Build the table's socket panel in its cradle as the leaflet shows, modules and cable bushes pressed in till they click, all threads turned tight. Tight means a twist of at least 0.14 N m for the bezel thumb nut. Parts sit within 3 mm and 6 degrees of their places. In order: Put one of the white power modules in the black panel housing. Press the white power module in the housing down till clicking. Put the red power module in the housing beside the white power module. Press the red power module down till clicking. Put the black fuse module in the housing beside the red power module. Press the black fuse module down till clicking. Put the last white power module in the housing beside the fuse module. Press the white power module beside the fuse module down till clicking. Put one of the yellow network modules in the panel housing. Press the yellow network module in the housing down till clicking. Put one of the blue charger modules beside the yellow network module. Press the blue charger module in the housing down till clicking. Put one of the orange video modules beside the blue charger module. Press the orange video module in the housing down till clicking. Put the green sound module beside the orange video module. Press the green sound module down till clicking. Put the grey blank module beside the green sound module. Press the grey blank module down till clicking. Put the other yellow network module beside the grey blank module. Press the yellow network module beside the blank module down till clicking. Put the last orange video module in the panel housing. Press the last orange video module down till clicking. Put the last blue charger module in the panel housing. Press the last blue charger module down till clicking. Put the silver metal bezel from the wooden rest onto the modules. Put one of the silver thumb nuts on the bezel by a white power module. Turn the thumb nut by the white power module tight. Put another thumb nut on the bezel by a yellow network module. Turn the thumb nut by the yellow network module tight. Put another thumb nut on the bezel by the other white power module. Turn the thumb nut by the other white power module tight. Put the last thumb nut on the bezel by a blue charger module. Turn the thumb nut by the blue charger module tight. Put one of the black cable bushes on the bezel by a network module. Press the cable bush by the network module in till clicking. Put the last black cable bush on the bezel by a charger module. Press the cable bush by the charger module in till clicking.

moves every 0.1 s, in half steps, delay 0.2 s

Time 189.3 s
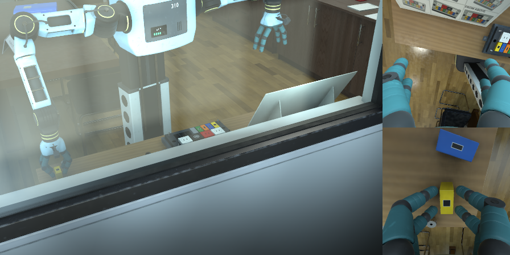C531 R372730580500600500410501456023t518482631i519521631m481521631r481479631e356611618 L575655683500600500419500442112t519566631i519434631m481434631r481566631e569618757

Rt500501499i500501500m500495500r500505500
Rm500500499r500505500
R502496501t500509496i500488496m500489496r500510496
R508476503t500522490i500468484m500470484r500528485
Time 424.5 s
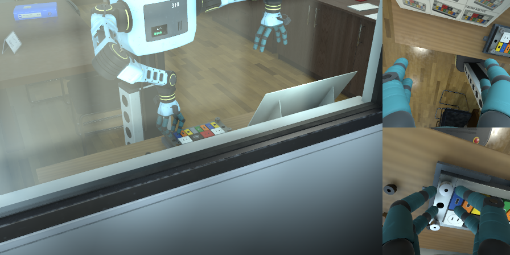C531 R474723630507600494570500571026t518478631i519521631m481521631r481479631e433626581 L576655683500600500419500442112t519566631i519434631m481434631r481566631e568618757

R497500500
hold
Rt500506500i500495500m500496500r500505500
hold
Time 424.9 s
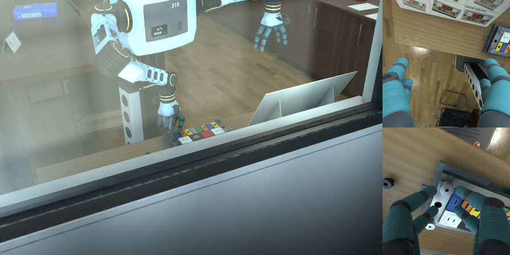C531 R474723630506600494568500573026t518478631i519521631m481521631r481479631e433626581 L576655683500600500419500442112t519566631i519434631m481434631r481566631e568618757

R497502500t500506500i500495500m500496500r500505500
R497502500500504500500t500505500i500499500m500496500r500505500
R497502500500510500500t500501499m500496500r500504500
R497502498500518500500t500502499i500497499m500499500r500501500
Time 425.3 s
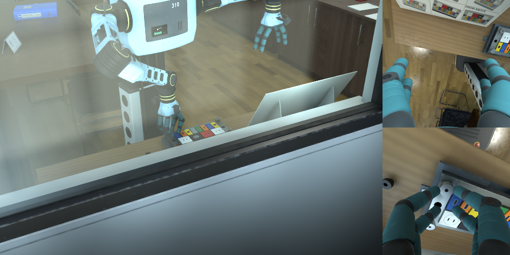C531 R474723630506600494568500573017t518484632i519518631m481517631r481484631e433627581 L576655683500600500419500442112t519566631i519434631m481434631r481566631e568618757

R496502499500532500500t500508497i500488496m500492497r500508497
R490500497500568500500t500513495i500480492m500485493r500516493
R484500495500604500500t500517493i500476489m500481490r500520490
R479500494498628499500m500486493r500514492
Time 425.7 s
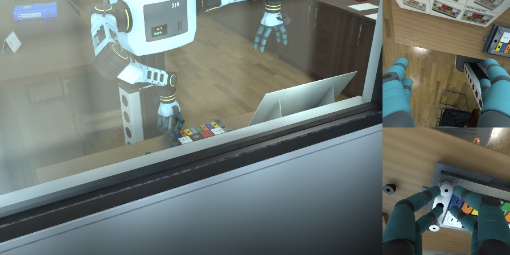C531 R473723629505600493582500558015t518485631i519516631m481509628r481492629e431629581 L576655683500600500419500442112t519566631i519434631m481434631r481566631e568618757

R477500497498636499500
R478500503498638499500r500511494
R478500506500638500500
R480500510500638500500
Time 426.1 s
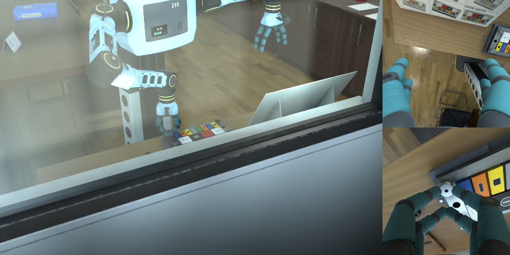C531 R470723629498600491598500481014t518485631i519516631m481506627r481495627e424637582 L575655683500600500419500442112t519566631i519434631m481434631r481566631e568618757

R482500514500638500500
R485500516498638499500
R488500519498638499500
R494500521500638500500
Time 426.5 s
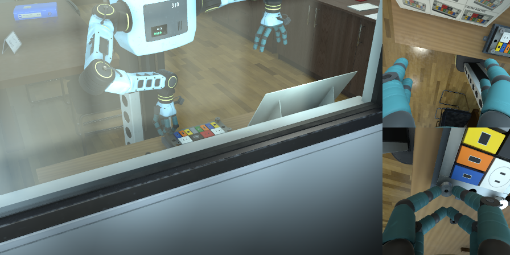C531 R467723631492600496550500414014t518485631i519516631m481506627r481495627e417644585 L576655683500600500419500442112t519566631i519434631m481434631r481566631e568617757

R497500520500638500500
R503500520500638500500
R505500519498638499500
R511500516498640499500
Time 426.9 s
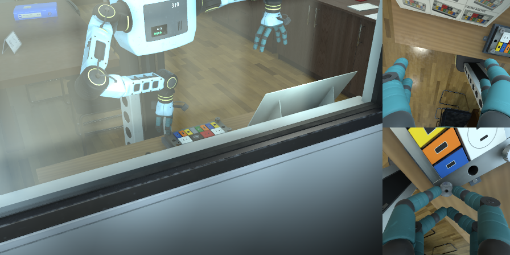C531 R466723635491600503468500405014t518485631i519516631m481506627r481495627e411651589 L576655683500600500419500442112t519566631i519434631m481434631r481566631e568617757

R512500514500640500500
R516498509500638500500
R515500507500638500500
R516500502498638499500
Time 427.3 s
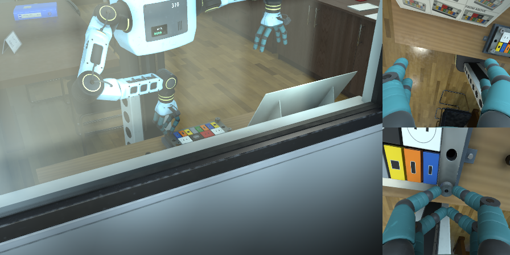C531 R470723638497600509404500472014t518486631i519516631m481506627r481495627e406657594 L576655683500600500419500442112t519566631i519434631m481434631r481566631e568617757

R517500498498638499500
R515498494500638500500
R513498490500638500500
R511500486500638500500
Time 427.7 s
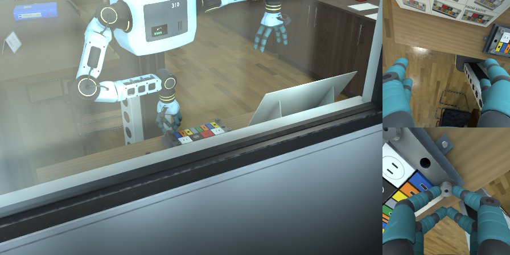C531 R473723637505600508416500554014t518485631i519516631m481506627r481495627e402662599 L576655683500600500419500442112t519566631i519434631m481434631r481566631e568617757

R508500483497638500500
R503498482497640500500
R501498483498640499500e487526540
R496498482500638500500
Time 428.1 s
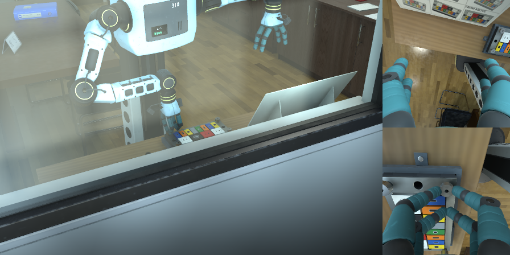C531 R475723634508600502475500597014t518486631i519516631m481506627r481495627e399667606 L576655683500600500419500442112t519566631i519434631m481434631r481566631e568617757

R493498482500630500500
R493498490500590500500
R494498495498546499500
hold
